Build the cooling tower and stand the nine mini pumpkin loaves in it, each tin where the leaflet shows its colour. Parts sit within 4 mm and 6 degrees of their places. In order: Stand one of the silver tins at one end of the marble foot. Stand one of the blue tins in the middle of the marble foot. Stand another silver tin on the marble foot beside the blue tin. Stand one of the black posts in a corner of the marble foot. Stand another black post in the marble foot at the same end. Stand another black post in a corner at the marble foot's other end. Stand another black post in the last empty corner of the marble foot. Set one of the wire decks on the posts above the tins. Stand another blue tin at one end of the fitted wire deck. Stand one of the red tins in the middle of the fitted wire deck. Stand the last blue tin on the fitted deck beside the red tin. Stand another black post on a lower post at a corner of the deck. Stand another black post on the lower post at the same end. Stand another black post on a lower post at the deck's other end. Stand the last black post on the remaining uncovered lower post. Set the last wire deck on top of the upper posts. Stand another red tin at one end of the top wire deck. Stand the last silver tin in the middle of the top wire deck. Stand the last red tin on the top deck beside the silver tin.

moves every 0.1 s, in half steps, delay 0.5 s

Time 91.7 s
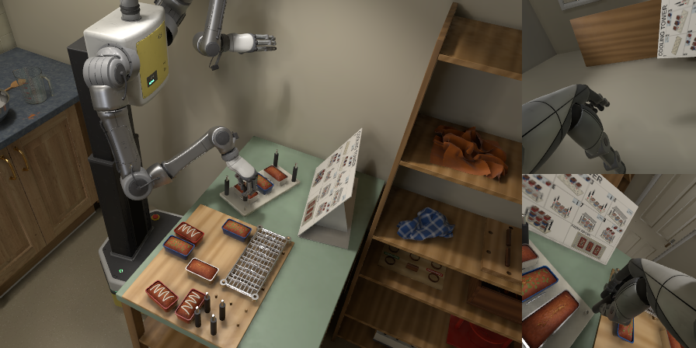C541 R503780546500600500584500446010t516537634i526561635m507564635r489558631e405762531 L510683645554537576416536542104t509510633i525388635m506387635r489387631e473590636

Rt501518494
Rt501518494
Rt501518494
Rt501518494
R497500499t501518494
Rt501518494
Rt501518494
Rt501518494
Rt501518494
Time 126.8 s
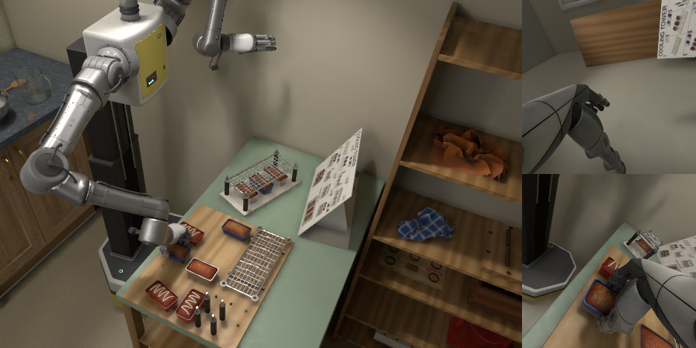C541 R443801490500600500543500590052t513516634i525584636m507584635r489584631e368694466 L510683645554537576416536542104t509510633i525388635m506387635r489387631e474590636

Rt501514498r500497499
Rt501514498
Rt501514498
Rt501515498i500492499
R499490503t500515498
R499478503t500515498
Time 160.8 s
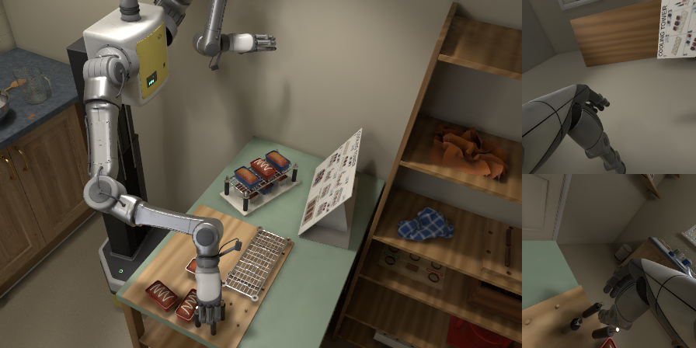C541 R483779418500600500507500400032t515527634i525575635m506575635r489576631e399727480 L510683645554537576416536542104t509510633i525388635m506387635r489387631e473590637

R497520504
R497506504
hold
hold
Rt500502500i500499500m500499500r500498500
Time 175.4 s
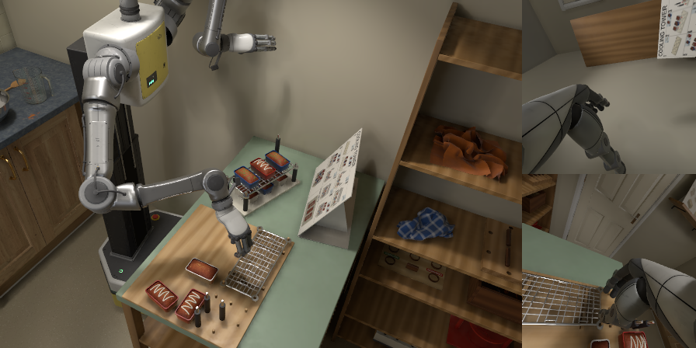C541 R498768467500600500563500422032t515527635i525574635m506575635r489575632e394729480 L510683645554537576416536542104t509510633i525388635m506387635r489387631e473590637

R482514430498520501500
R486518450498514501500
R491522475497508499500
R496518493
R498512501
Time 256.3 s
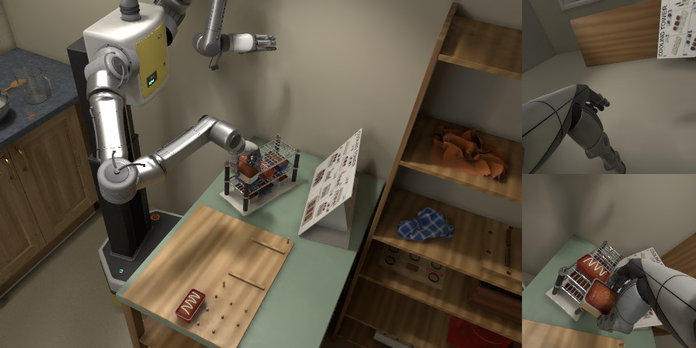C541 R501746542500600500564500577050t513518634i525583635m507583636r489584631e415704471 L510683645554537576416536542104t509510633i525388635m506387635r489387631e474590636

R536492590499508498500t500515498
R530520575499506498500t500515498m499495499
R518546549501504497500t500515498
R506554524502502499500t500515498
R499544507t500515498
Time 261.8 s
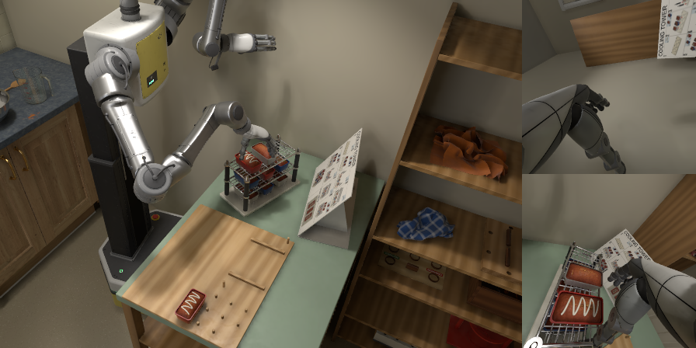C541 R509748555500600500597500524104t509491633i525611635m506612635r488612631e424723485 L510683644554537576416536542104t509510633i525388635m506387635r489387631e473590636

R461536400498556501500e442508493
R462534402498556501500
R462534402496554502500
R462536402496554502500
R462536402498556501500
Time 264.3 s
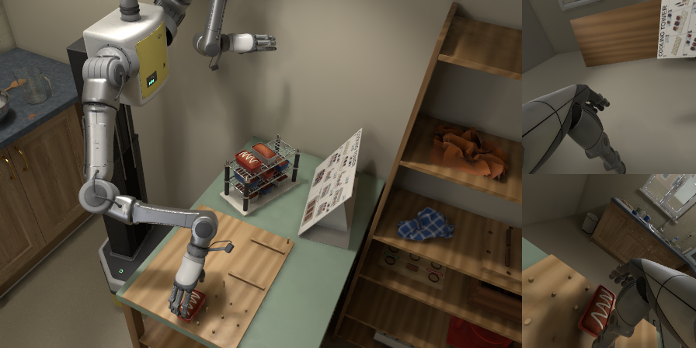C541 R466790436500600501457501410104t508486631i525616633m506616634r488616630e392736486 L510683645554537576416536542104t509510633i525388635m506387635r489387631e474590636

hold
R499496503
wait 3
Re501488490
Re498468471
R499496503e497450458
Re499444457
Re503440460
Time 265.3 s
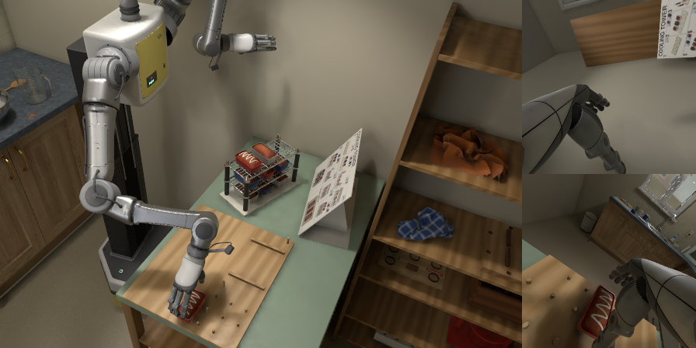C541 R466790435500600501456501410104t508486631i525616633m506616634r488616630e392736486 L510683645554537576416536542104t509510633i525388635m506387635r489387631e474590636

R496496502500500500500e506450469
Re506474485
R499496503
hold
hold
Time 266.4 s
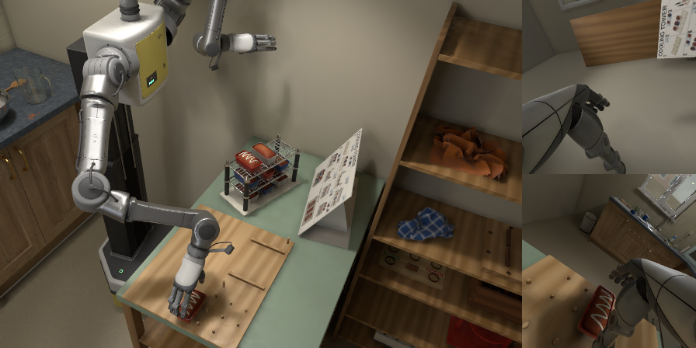C541 R466790435500600501456501410104t508486631i525616633m506616634r488616630e391720474 L510683645554537576416535542104t509510633i525388635m506387635r489387631e474590636

R498508501
hold
hold
R497498504t500503501m500498501r500498501
Rt501505502i500496502m500495501r500495502
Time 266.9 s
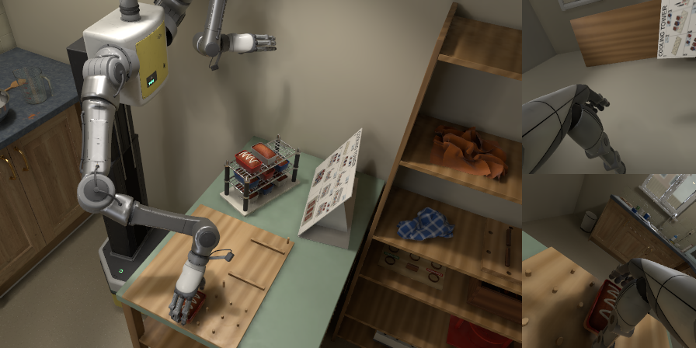C541 R466799435500600500456500410104t508486631i525616633m506616634r488616630e393724477 L510683644554537576416535542104t509510633i525388635m506387635r489387631e474590637

Rm500496501
R499496503i500496502
Rt500503501i499499501
Rt500499500i500501500
Rm500499501r500499500
Rt500503501i500497501m500497501r500496500
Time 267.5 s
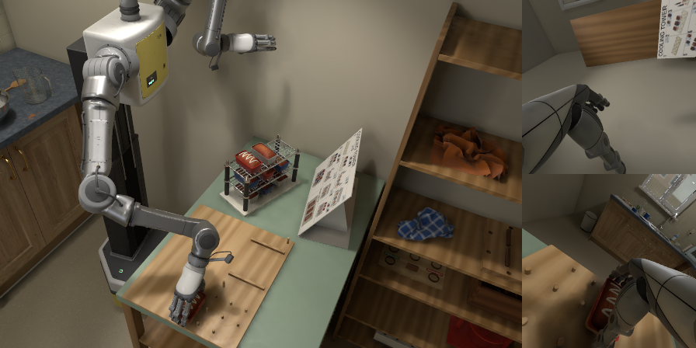C541 R466801435500600500456500410104t509489632i525615633m506614634r488614631e393725478 L510683645554537576416536542104t509510633i525388635m506387635r489387631e474590636

Rt500506501i500496501m500496500r500497500
Rt500506501m500497500r500496500
Rt500507502i500495502m500497500r500499500
Rt500508502i500495501m500496500
Rt500508502r500499500
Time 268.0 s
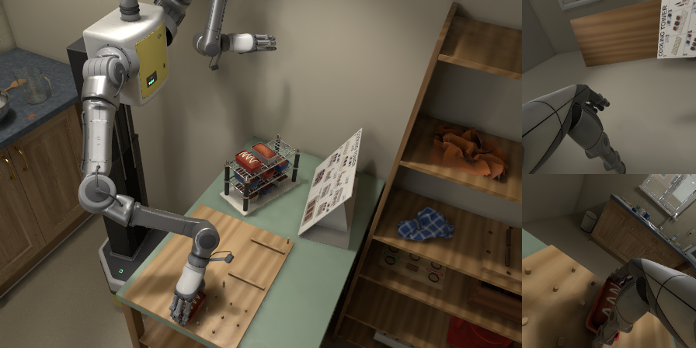C541 R466801435500600500456500410104t509490633i525613635m506611635r488611632e393725478 L510683645554537576416536542104t509510633i525388635m506387635r489387631e474590636

Rt500508502
Rt500509502m500498500
Rt500510502i499497501m500499500
R494498506t500510502r500499500
R489498506t500509502
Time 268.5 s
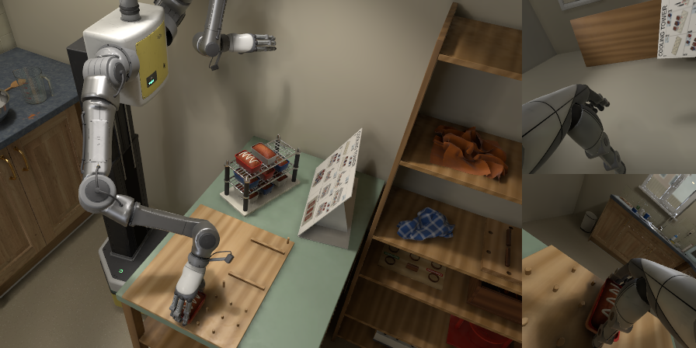C541 R466801435500600500456500410101t509492634i525610635m506607635r489608631e393725478 L510683645554537576416536542104t509510633i525388635m506387635r489387631e474590636

R488498507t500508502m500498500
R488498507t500508502
Rt500509502
Rt500509502
Rt500509502
R499498503t500508502
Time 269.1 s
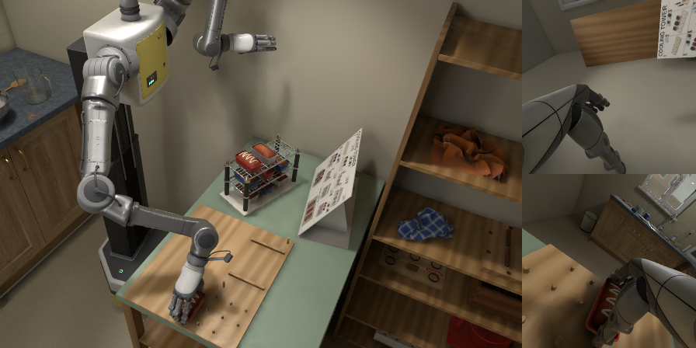C541 R465801435500600499456500410101t509492633i525610636m506607635r489608631e392725478 L510683645554537576416535542104t509510633i525388635m506387635r489387631e474590636

Rt500506501i500497500
Rt500502500i500499500m500499500r500499500
Rt500501500i500501500m500501500r500501500
Rt500500501
Rt500500501i500502499m500502500r500502500
Rt500500501i500503499m500502500r500502500
Rt500498499i500506497m500504500r500504500
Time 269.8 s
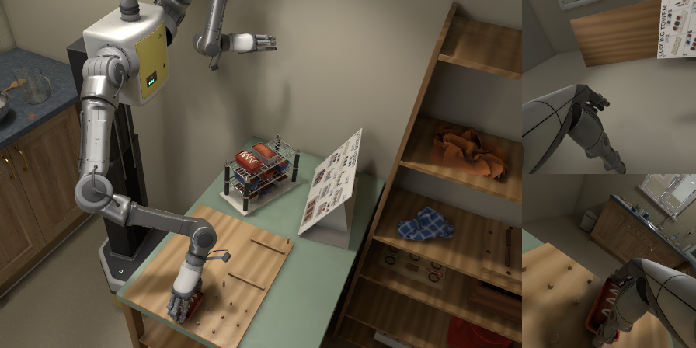C541 R463801436500600500456500410102t509491633i525610635m506607635r488608631e391725478 L510683645554537576416536542104t509510633i525388635m506387635r489387631e474590636

Rt500496497i500508495m500507499r500507498
Rt500496498i500507496m500506498r500506498
Rt500498499i500503498
R499494503i500500501
R499484503i500498501
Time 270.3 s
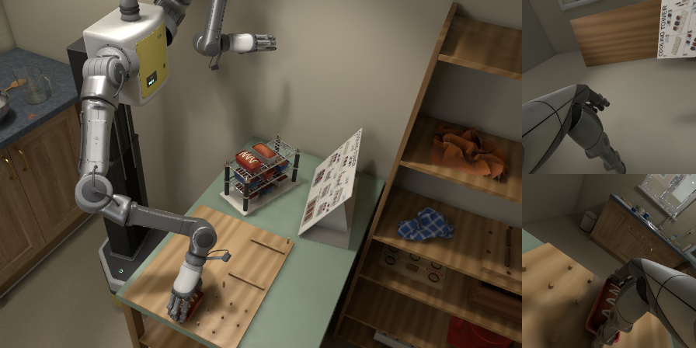C541 R463801436500600500456500410104t509489633i525611635m506609635r488610631e391725478 L510683645554537576416536542104t509510633i525388635m506387635r489387631e474590636

R497470504e499484489
R496450502i500499500e493474483
R498436501500496500500t500502501i500498501m500499501r500499501e489470481
R497446504500482500500t501505503i500495503m500496502r500495502
R498466505502468499500t501508503i500492503m500492502r500492502
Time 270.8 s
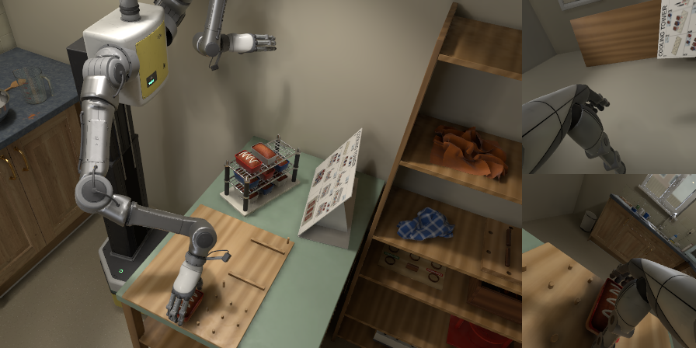C541 R464800436500600500456500410104t508486631i525618632m506616633r488617629e391725477 L510683645554537576416536542104t509510633i525388635m506387635r489387631e474590636

R497484504502458499500t502511502i500490502m500490501r500490501
R497496504500450500500t502511501i500490500m500489500r500490500
R497500504500446500500i500490500m500490500r500489500
R497502506500446500500t498487495i500491499m500490500r500489500e465464487
R497502506500446500500t498482493i500495500m500495500r500495500
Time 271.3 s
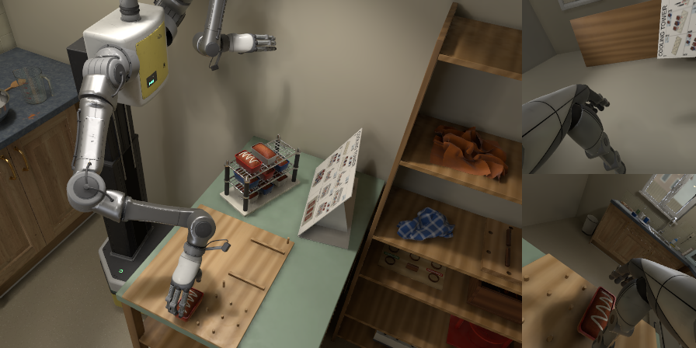C541 R463789436500600499461500408104t508487632i525614634m506615634r488615630e387718473 L510683645554537576416536542104t509510633i525388635m506387635r489387631e473590637

R497500504501446497500t498488496i500496500m500495500r500495500
R496502505501446497500t500501502i500496500m500496500
R496502505502446499500t501508504
R496502505502446499500t501510503
R497500504499448498500t502511501e486464492
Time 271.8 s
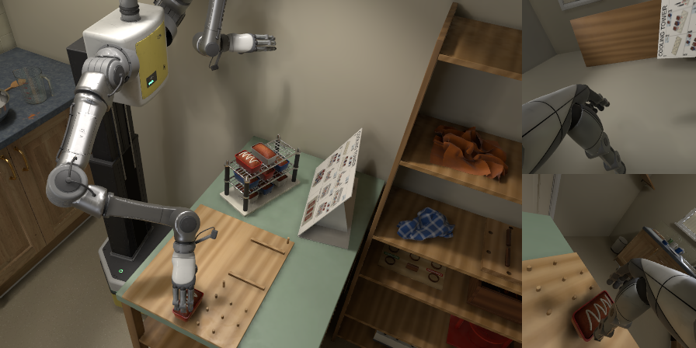C541 R463788437499600500511500401088t509493633i525596635m506597635r489596631e375707469 L510683644554537576416536542104t509510633i525388635m506387635r489387631e474590637

R497502504499448498500t502510500
R497502504502448499500t502510500
R496500505502454499500t502509500
R496498502501462497500t501505500
R496500502501472497500t501505500
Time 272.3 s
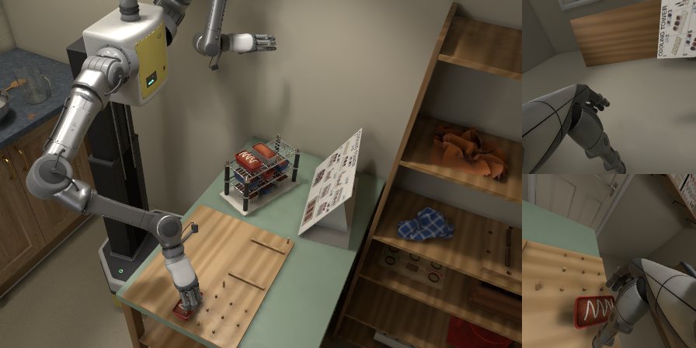C541 R463789438499600500558501419082t509494634i525592635m506592635r489593631e368698467 L510683645554537576416536542104t509510633i525388635m506387635r489387631e474590637

R497500504500482500500t500504500i500497500m500498500
R499498503500490500500t500501500i501500500m500499500
Rt500501500i500501500
Rm500501500
R497496504500500500500
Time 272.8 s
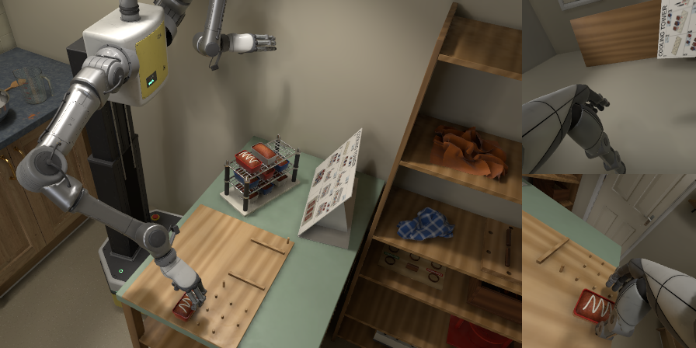C541 R462790438500600500585500447069t511507634i525592635m506592635r489593631e367692465 L510683645554537576416536542104t509510633i525388635m506387635r489387631e474590637

hold
hold
R500510504500498500500
R498522505
R497536504497498499500
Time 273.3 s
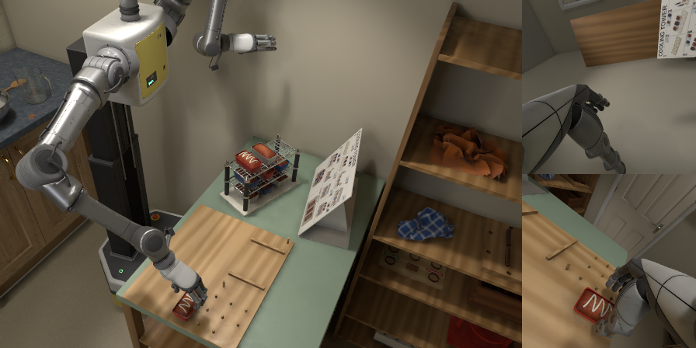C541 R462790438500600500590500455066t512510634i525592635m506592635r489593631e368690465 L510683645554537576416536542104t509510633i525388635m506387635r489387631e474590637

R497544504
R497536504
R499522503500500500500
R499510503
hold
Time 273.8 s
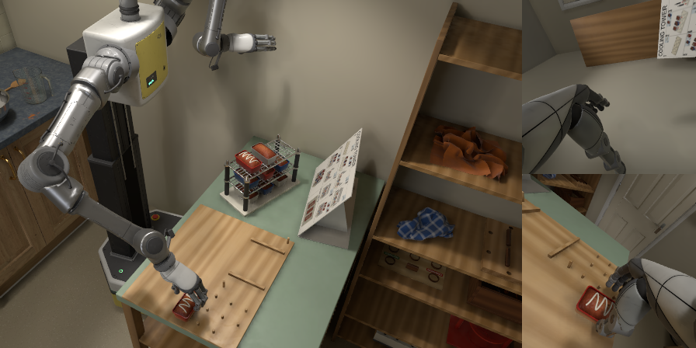C541 R462795439500600500590500457066t512510634i525592635m506592635r489593631e368694466 L510683645554537576416535542104t509510633i525388635m506387635r489387631e474590637

hold
Rt500502500i500498500m500498500r500498500
Rt501505500i500494500m500495500r500495500
Rt501508500i500491500m500492500r500492500
Rt502510500i500495500m500490500r500490500
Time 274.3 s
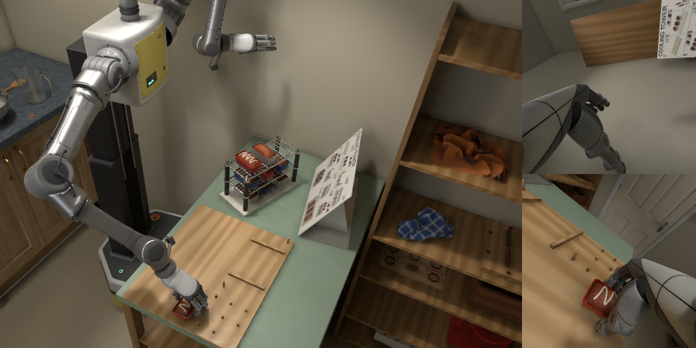C541 R462801439500600500590500457066t512510634i525592635m506592635r489593631e369700467 L510683644554537576416536542104t509510633i525388635m506387635r489387631e474590637

Rt501504500i500495500m500495500r500495500
Rt500499500i500499500m500501500r500499500
Rt500506500i500497500m500500499r500499500
Rt501513498i500495499m500498499
Rt501516498i500493499m500496499
Rt501514498r500498499
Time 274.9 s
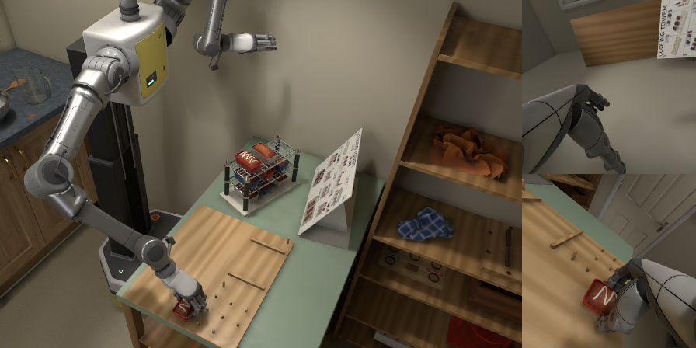C541 R462801439500600500590500457051t513517634i525585635m506584636r489584632e369700467 L510683644554537576416536542104t509510633i525388635m506387635r489387631e474590637

Rt501514498i499491499m500494499
Rt501514498
Rt501514498r500498500
R497494504t501514498
R497484504t501515498
R499468503t501515498
R499442503t501515498
R498420505500498500500t501515498
R505406518500496500500t501515498
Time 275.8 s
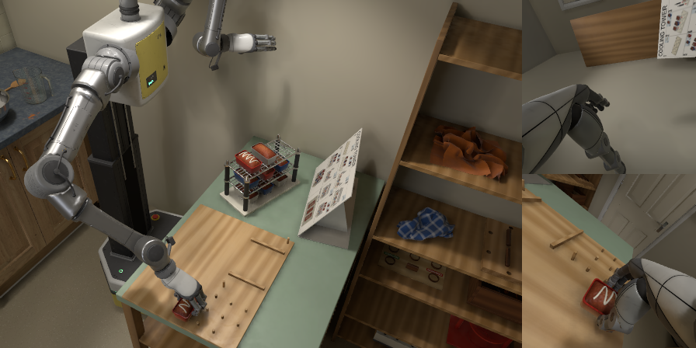C541 R462801439500600500590500457050t513518634i525583635m506583635r488584631e369700467 L510683645554537576416536542104t509510633i525388635m506387635r489387631e474590637

R513406536500492500500t501515497
R525426562500488500500t501515497
R535446584502484499500t501515498e521466493
R539460592501480502500t500515498
R540464594500478500500t500515498
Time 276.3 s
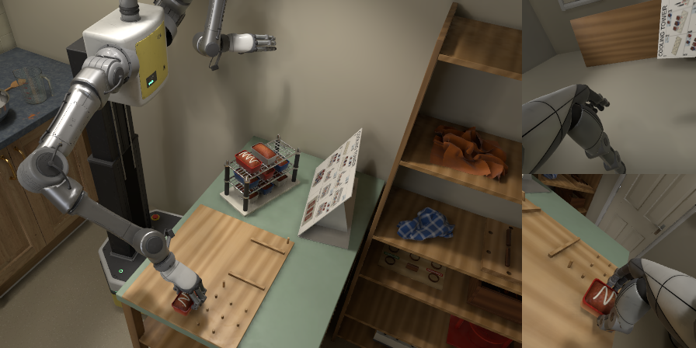C541 R462790439500600500590500457050t513518634i525583635m506583635r489584631e367690465 L510683644554537576416535542104t509510633i525388635m506387635r489387631e474590637

R540466597502480499500t500515498
R540466597502480499500t500515498
R539466595500480500500t500515498
R541464596500480500500t500515498
R541466596500480500500t500515498
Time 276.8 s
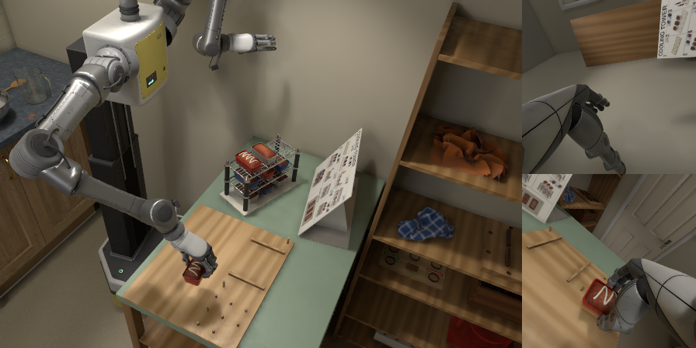C541 R470772455500600499595500469050t513518634i525583635m506583635r488584631e370677463 L510683645554537576416536542104t509510633i525388635m506387635r489387631e474590637

R540466594503478501500t500515498m500496500
R540466594503478501500t500515498
R540464594500480500500t500515498e560520501
R540464594499480498500t500515498m500495499e564522504
R540466597500480500500t500515498e570524507
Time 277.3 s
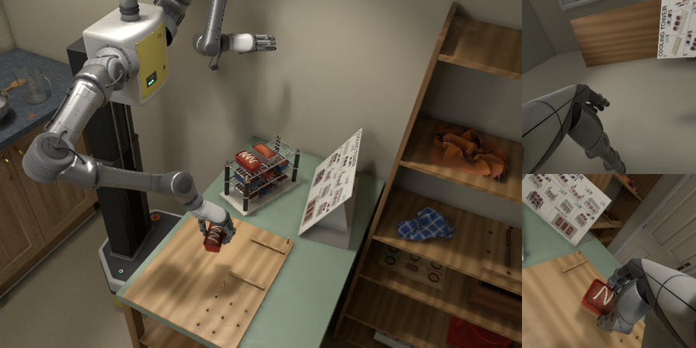C541 R482764481500600499599500487050t513518634i525583635m506583635r488584631e377679462 L510683645554537576416536542104t509510633i525388635m506387635r489387631e474590637

R540466597500480500500t500515498
R541464596502480499500t500515498
R540466594502480499500t500515498
R539466595500480500500t500515498
R540464597500480500500t500515498
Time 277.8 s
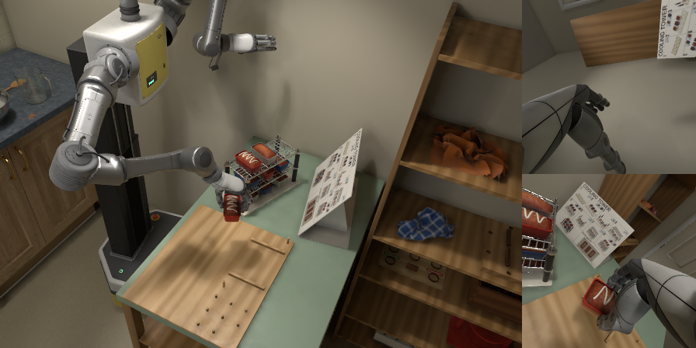C541 R493755506500600499600500507050t513518634i525583635m506583636r488584631e392685462 L510683644554537576416536542104t509510633i525388635m506387635r489387631e474590637

R541464596500480500500t500515498
R541466596500480500500t500515498e591504537
R540466594502480499500t500515498e588496540
R539464595502480499500t500515498
R539464595499480498500t500515498
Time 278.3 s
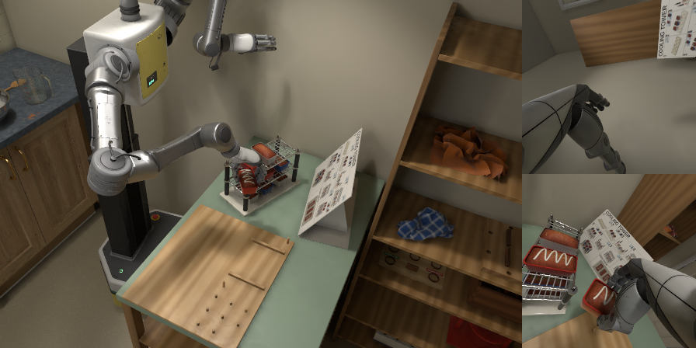C541 R506746534500600500596500527050t513518634i525583635m506583635r488584631e418692468 L510683644554537576416535542104t509510633i525388635m506387635r489387631e473590636

R540464597499480498500t500515498i500492499
R541466596502480499500t500515498
R540468594502480499500t500515498
R539474595502480499500t500515498
R537496592499480498500t500515498
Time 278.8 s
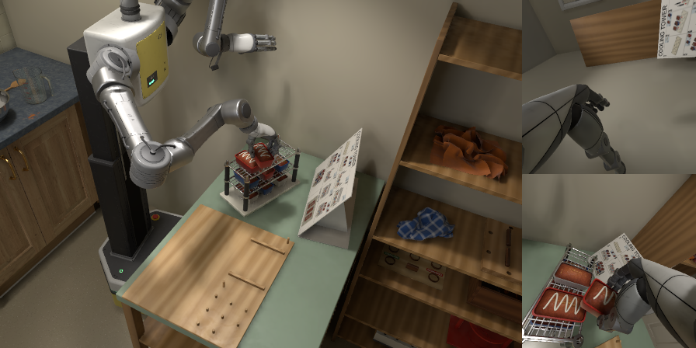C541 R517738559500600500589500545050t513518634i525583635m506583635r488584631e442692480 L510683645554537576416535542104t509510633i525388635m506387635r489387631e473590636

R536522585499482498500t500515498
R524546560502488499500t500515498e529526548
R512558534502494499500t500515498e509536529
R503550514501498497500t500515498e500534516
R499536503t500515498e497524506
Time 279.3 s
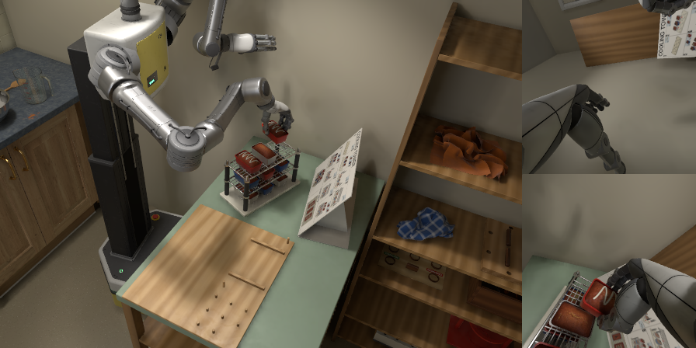C541 R528731582499600500580500560050t513518634i525583635m507583635r489584631e459690493 L510683645554537576416536542104t509510633i525388635m506387635r489387631e473590636

R497520499t500515498
R497510499t500515498
Rt500515498
Rt500515498
Rt500515498
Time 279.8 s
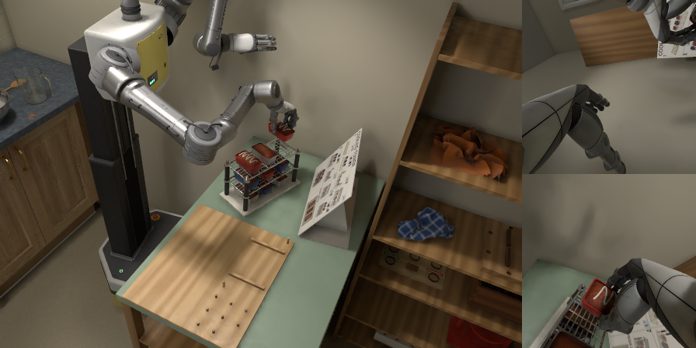C541 R534743596500600500574500568050t513518634i525583635m507583635r489584631e466697505 L510683645554537576416536542104t509510633i525388635m506387635r489387631e473590636

Rt500515498
Rt500515498
Rt500515498
R496498500t500515498
Rt500515498
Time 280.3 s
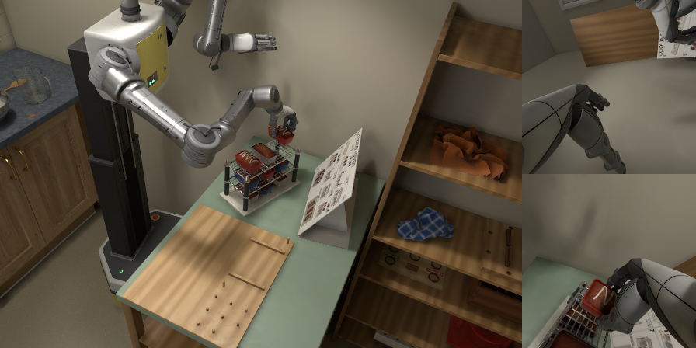C541 R534745596500600500574500567050t513518634i525583635m507583635r489584631e466698505 L510683645554537576416536542104t509510633i525388635m506387635r489387631e473590636

Rt500515498i499492499
Rt500515498
Rt500515498r501498500
Rt500515498
R496502502t500515498
R496510502500498500500t500515498
R496524502t500515498
R496540502t500515498
R496546502t500515498
R498540501t500515498
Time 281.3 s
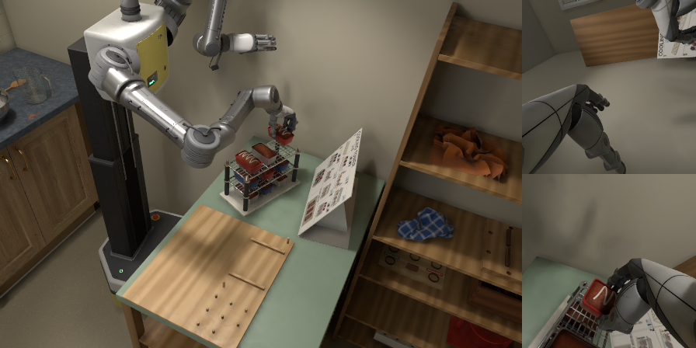C541 R534745595500600500574500567050t513518634i525583635m507583635r489584632e466698505 L510683645554537576416536542104t509510633i525388635m506387635r489387631e473590636

R496530502t500515498
R496520502t500515498
R497512499t500508499i500496499m500498499r500499500
Rt500500499i500499500m500499500r500499500
Rt500499500i500501500m500501500r500501500
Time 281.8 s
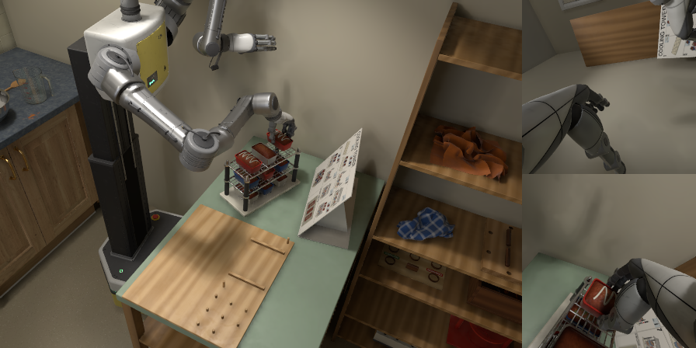C541 R534753595500600500573500568050t513518634i525583635m507583635r489584632e464703506 L510683645554537576416536542104t509510633i525388635m506387635r489387631e473590636

hold
Rt500500501i500501500m500502500r500502500
Ri500502500r500502500
Rt499496500i500505500m500505500r500505500
Rt499495499i500506500m500506500r500506500
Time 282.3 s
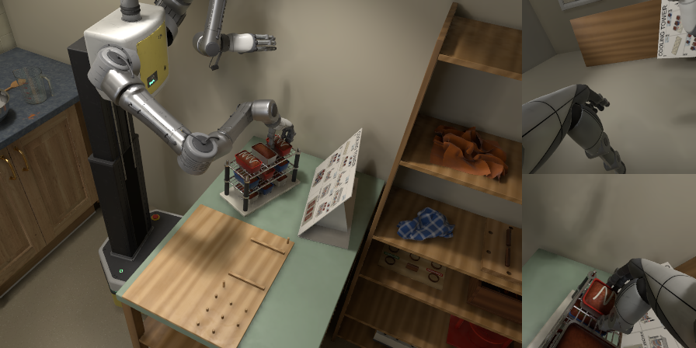C541 R534759595500600500573500568051t513517634i525583635m507583635r489584632e463706507 L510683645554537576416536542104t509510633i525388635m506387635r489387631e473590636

Rt499496499
Rt500499500m500502500
Rr499500500
hold
hold
hold
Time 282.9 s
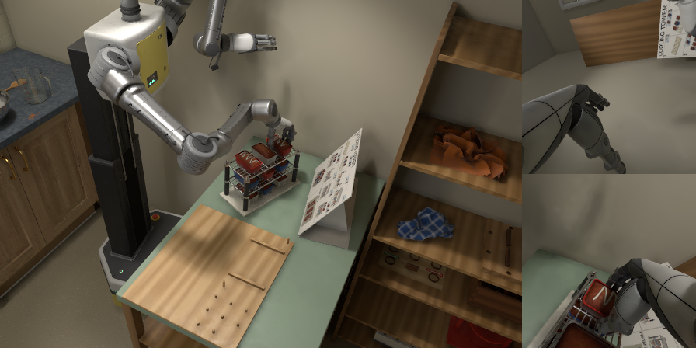C541 R534759595500600500573500568063t512511634i525589635m507590635r489591632e463706507 L510683645554537576416536542104t509510633i525388635m506387635r489387631e473590636

R499488503
R499474503
R496452502
R496436500t500498500i500502500m500502500r500502500
R495430491t499495500i500506500m500505500r500505500
R492434477t499492500i500509500m500508500r500509500
R485448456t498490500i500510500m500510500r500510500e485458460
R479466436t499492500i500507500m500508500r500508500e471464447
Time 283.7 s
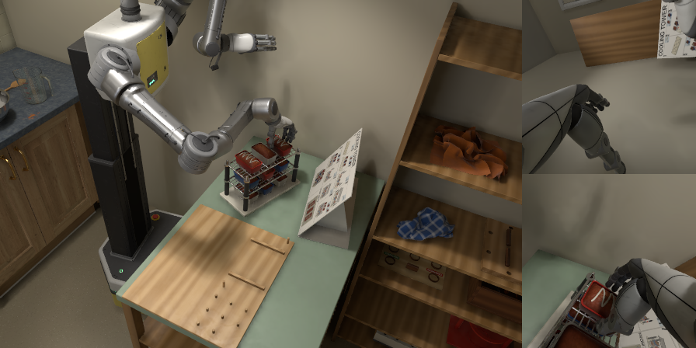C541 R534755595500600500573500568064t512511634i525590635m507591635r488591632e464703506 L510683645554537576416536542104t509510633i525388635m506387635r489387631e473590636

R476474419
R474476412
R473474410
R473476414
R477480428
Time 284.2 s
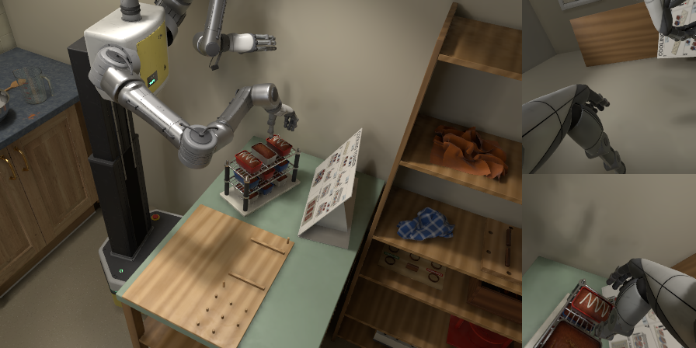C541 R532740590500600500573500568081t511503634i525600635m507599636r488600632e463695500 L510683645554537576416536542104t509510633i525388635m506387635r489387631e473590636

R482484446
R489488463
R493492479
R496496493
hold
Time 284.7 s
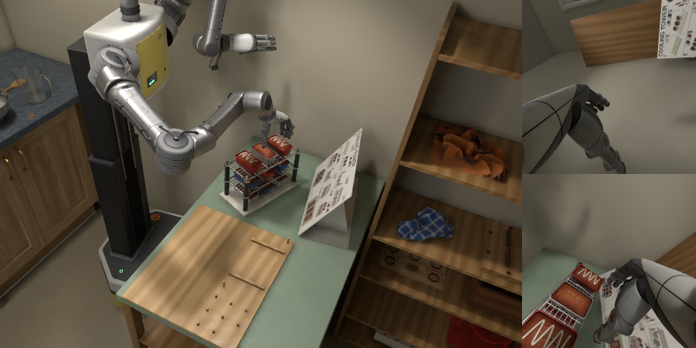C541 R526734567501600500573499568089t510498634i525603635m507604636r488604632e449687483 L510683644554537576416536542104t509510633i525388635m506387635r489387631e473590636

hold
hold
hold
hold
hold
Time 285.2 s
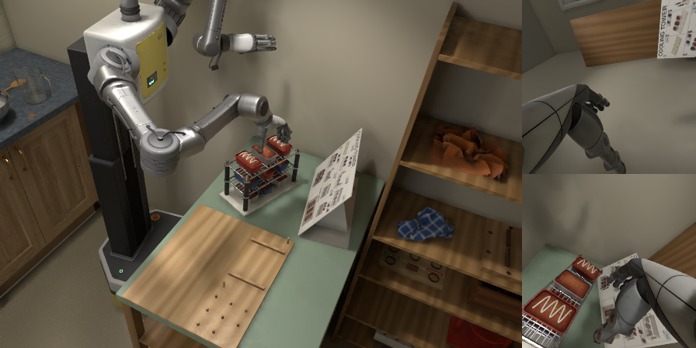C541 R523731557500600500573500568089t510498634i525603635m507604636r488604632e442683477 L510683645554537576416535542104t509510633i525388635m506387635r489387631e473590637

hold
hold
hold
hold
hold
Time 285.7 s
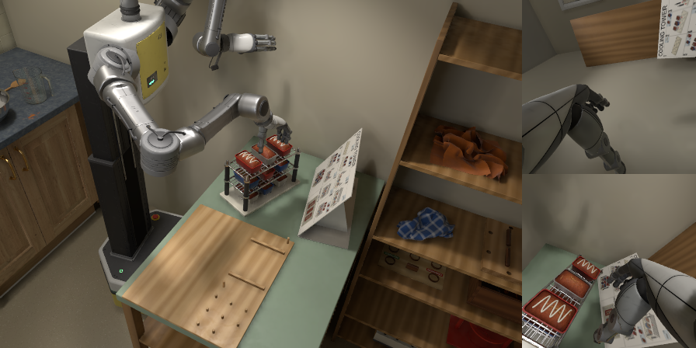C541 R523731557500600500573500568089t510498634i525603635m507604636r488604632e442683477 L510683645554537576416536542104t509510633i525388635m506387635r489387631e473590637

hold
hold
hold
hold
hold
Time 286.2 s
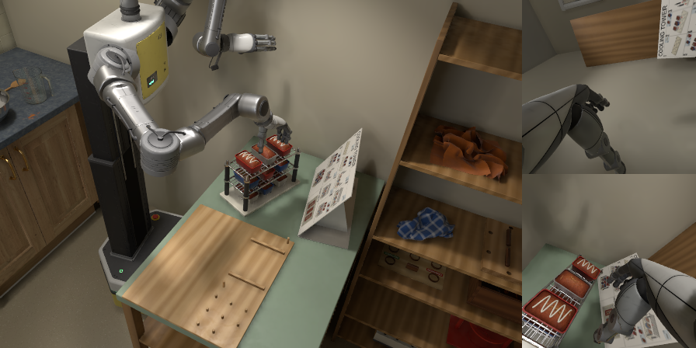C541 R523731557500600500573500568089t510498634i525603635m507604636r488604632e442683477 L510683645554537576416536542104t509510633i525388635m506387635r489387631e473590637

done
